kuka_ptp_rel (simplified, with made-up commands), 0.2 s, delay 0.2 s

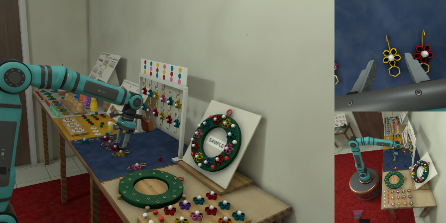R joints -6 5 105 0 85 1, 630 60 65, -27 -3 -96, -9 100 -1, 56. Base. Camera 91 -1139 601, 54 80 -26, 84 -54 6

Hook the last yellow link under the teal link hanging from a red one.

PTP_REL {A1 0.01, A2 0.00, A3 0.04, A4 0.00, A5 -0.05, A6 -0.01}
